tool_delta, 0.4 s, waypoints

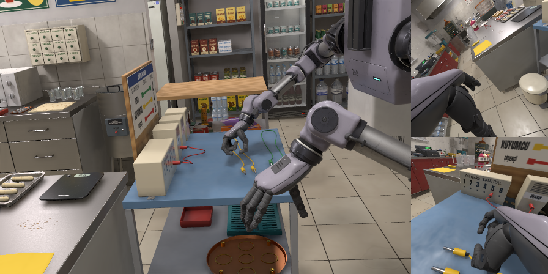R 74 542 1448, 7 88 -46, -100 7 -1, 11, tips 16 29 108, 23 65 110, 5 44 74, -11 40 66, -27 37 59. L 108 410 724, 0 100 0, 100 0 9, 96, tips 15 12 123, 26 -105 124, 5 -106 125, -16 -106 122, -40 -102 103. Base. Camera 596, -3 30 95, 100 9 0

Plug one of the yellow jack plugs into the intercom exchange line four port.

R498486525505500489501t499500500i500500500m500500500r500500500l500500500 L500500500 B500500500
